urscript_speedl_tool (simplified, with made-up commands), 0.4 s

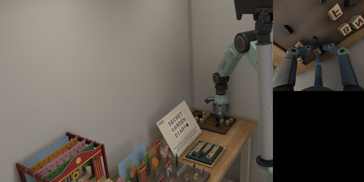R 431 915 1651, 0 100 0, 32 0 95, 28, tips 0 -22 147, 19 11 147, -19 11 147. Base. Camera 943, -4 39 92, 99 10 0

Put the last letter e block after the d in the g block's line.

speedl(in_tool([0.000, 0.000, 0.000, 0.00, 0.00, 0.00]), a=5)
rq_move(247)
set_thumb([0.000, 0.013, -0.005])
set_index([-0.017, -0.011, -0.007])
set_middle([0.016, -0.010, -0.007])
set_base([0.000, 0.000, 0.000])
